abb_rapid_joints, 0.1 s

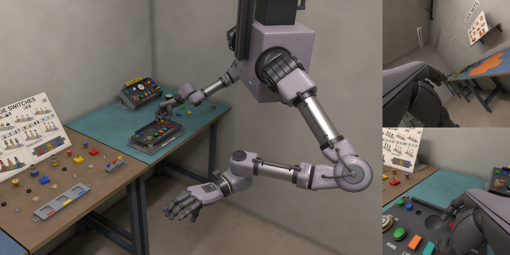R joints -35 45 100 7 -21 85, 359 -488 93, 31 35 -88, 76 -64 1, 21, tips 15 22 124, 23 71 125, 5 43 74, -11 40 66, -27 38 59. L joints -38 49 136 141 53 -96, 378 374 228, 60 22 -77, -72 -26 -64, 96, tips 15 12 123, 26 -105 124, 5 -106 125, -16 -106 122, -40 -102 103. Torso joints 605. Base. Camera 487 1156 981, -15 -86 -49, -99 17 1
T_ROB_R: MoveAbsJ [-35.1,45.2,99.9,7.2,-21.3,84.7], vmax, fine, tool0;
T_ROB_R: g_MoveTo 20.6;
T_ROB_R: Set_thumb [15.0,21.5,124.4];
T_ROB_R: Set_index [22.6,71.2,125.5];
T_ROB_R: Set_middle [5.0,43.1,73.9];
T_ROB_R: Set_ring [-11.3,40.5,65.7];
T_ROB_R: Set_little [-27.1,37.6,59.3];
T_ROB_L: MoveAbsJ [-38.1,49.1,136.5,140.6,53.3,-96.0], vmax, fine, tool0;
T_ROB_L: g_MoveTo 96.0;
T_ROB_L: Set_thumb [15.0,12.0,123.1];
T_ROB_L: Set_index [25.9,-105.5,124.4];
T_ROB_L: Set_middle [5.0,-106.2,125.3];
T_ROB_L: Set_ring [-16.1,-106.3,121.7];
T_ROB_L: Set_little [-39.7,-102.0,103.2];
Set_torso [604.6];
Set_base [0.0,0.0,0.0];

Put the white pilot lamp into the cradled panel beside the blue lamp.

T_ROB_R: MoveAbsJ [-33.0,48.1,96.6,18.1,-15.6,68.7], vmax, fine, tool0;
T_ROB_R: Set_thumb [14.9,21.7,124.3];
T_ROB_R: Set_index [23.1,71.2,125.5];
T_ROB_R: Set_middle [5.0,43.1,74.0];
T_ROB_R: Set_ring [-11.6,40.8,65.5];
T_ROB_R: Set_little [-27.3,37.8,59.0];
T_ROB_L: MoveAbsJ [-38.1,49.0,136.5,140.6,53.3,-96.2], vmax, fine, tool0;
Set_base [0.0,-0.3,0.0];
